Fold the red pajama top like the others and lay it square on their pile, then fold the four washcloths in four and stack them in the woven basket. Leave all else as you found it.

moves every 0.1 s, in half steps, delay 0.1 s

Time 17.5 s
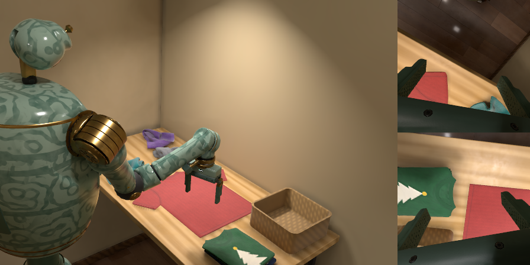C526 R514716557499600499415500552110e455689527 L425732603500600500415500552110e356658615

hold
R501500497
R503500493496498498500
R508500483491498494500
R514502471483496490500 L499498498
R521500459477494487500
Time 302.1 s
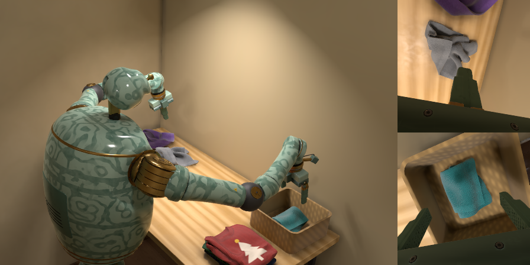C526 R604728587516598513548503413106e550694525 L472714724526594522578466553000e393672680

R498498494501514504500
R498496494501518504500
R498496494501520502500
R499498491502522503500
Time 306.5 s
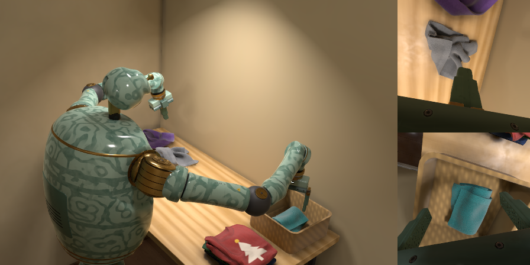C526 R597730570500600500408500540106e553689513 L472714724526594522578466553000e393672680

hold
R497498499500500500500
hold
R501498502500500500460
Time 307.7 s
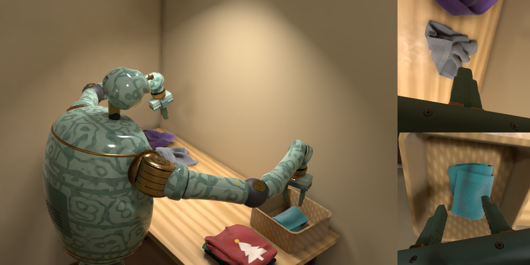C526 R603732580505600506418501557054e552688524 L472714724526594522578466553000e393672680

R516522520507520493500
R513530515507518493500
R511544512505516497500
R508558509506516498500
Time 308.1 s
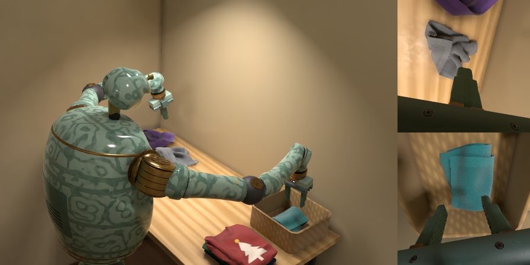C526 R607738586511599509428501569054e551690528 L472714724526594522578466553000e393672680

R505564507505514497500
R502562503503510498500
R500554500
R501544497502502499500
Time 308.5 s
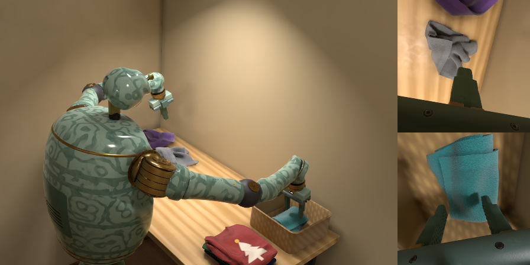C526 R608752587513599511435500576054e548694531 L472714724526594522578466553000e393672680

R499534498
R500524500
R500512500
R499504498
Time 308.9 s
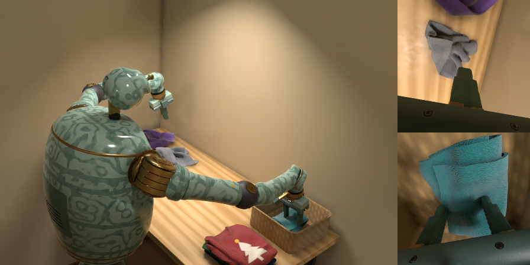C526 R608760587513598512436500577054e547697533 L472714723526594522578466553000e393672680

hold
hold
R500500500
R500502500
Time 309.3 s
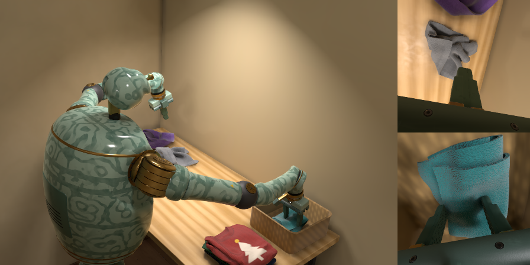C526 R608760587513598512436500577054e547697533 L472714724526594522578466553000e393672680

R500502500
R500504500
R500504500
hold
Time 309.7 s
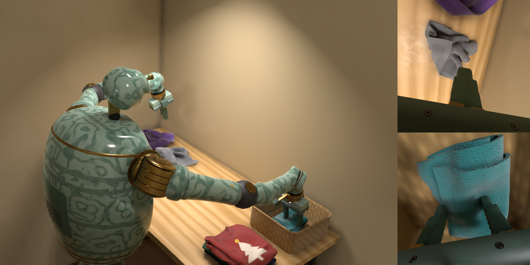C526 R609761587513598512436500577054e546697534 L472714724526594522578466553000e393672680

R500502500
R500504500
R500504500
R500504500
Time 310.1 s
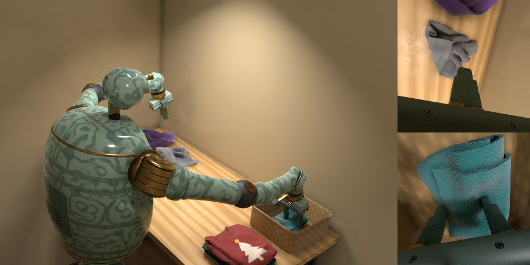C526 R609761587513598512436500577054e546697534 L472714723526594522578466553000e393672680

hold
hold
R502502499500500500490
R502504499500500500490
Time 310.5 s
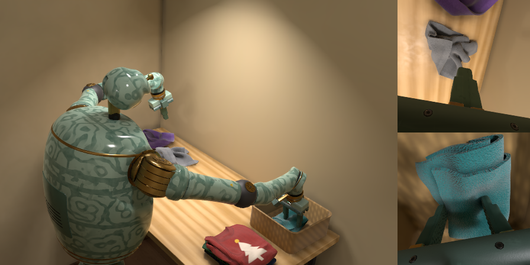C526 R609762587513598512436499577054e546697535 L472714723526594522578466553000e393672680

R501506497497502499490
R501504497497500499490
R502504496499500498490
R502506496500500500490
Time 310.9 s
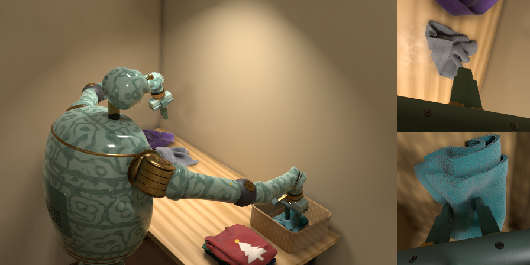C526 R608762588513598512436499577035e546697536 L472714724526594522578466553000e393672680

R502506496500500500490
R501506497497500499490
R501506494497500499490
R501506494499500498490
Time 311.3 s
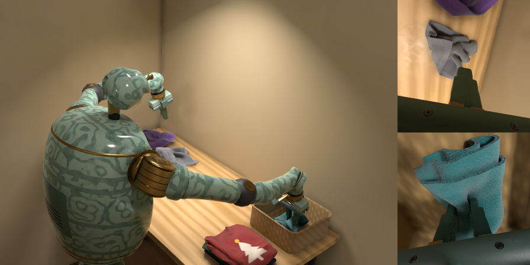C526 R609762588513598512436499577021e546697536 L472714724526594522578466553000e393672680

R502506496500502500490
R502508496498502501491
R501508497497500499491
R498506497499498498492
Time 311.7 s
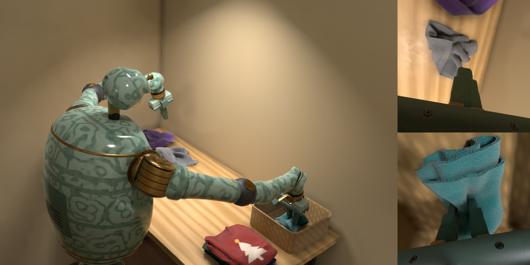C526 R609762588513598512437499577017e546696536 L472714723526594522578466553000e393672680

R499508496500500500492
R499508496498500501492
hold
hold
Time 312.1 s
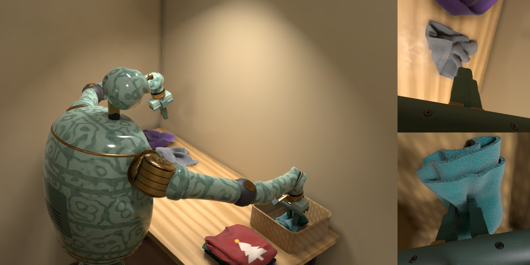C526 R609762588513598512436499577016e546697536 L472714723526594522578466553000e393672680

hold
R496496498
R494482499
R491468501
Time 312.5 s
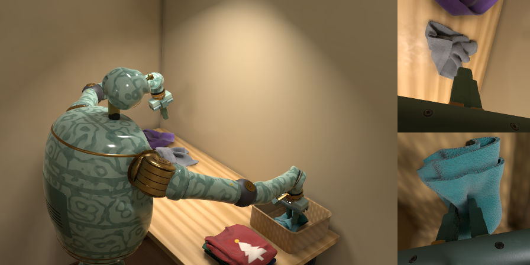C526 R608761588513599511436500577016e546697535 L472714724526594522578466553000e393672680

R488456503
R486450505
R486448507
R486448512
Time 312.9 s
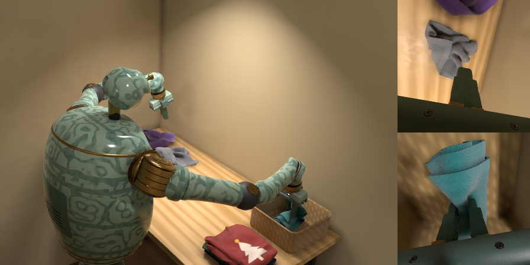C526 R606751589514598511436500577016e548696530 L472714724526594522578466553000e393672680

R486448512
R486450512
R486454512
R489462512
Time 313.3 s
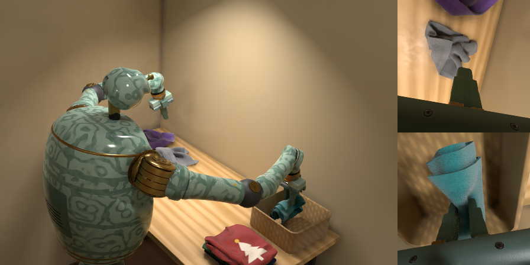C526 R603740592514598511436500577016e549693530 L472714724526594522578466553000e393672680

R491472508
R493484505
hold
R500500500
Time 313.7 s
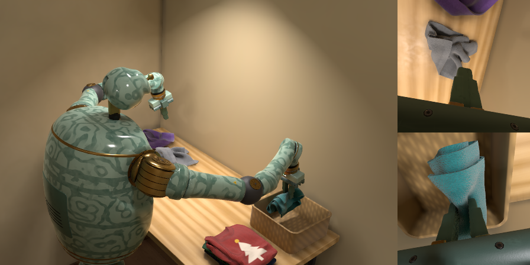C526 R602735593513598511436500577016e550691530 L472714724526594522578466553000e393672680

hold
hold
hold
hold
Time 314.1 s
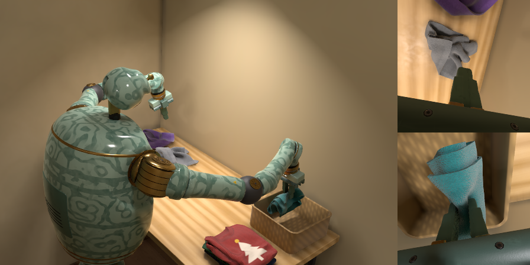C526 R602735593513598511436500577016e550691531 L472714724526594522578466553000e393672680

hold
hold
hold
hold
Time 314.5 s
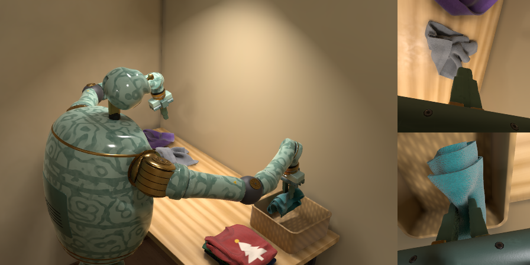C526 R602735593513598511436500577016e550691531 L472714724526594522578466553000e393672680

hold
hold
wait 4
R493502507
R487506516
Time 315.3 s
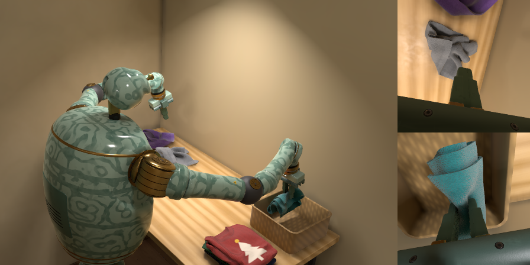C526 R602735594513598511436500577016e550691531 L472714724526594522578466553000e393672680

R485512520
R486516519
R490520514
R496526505
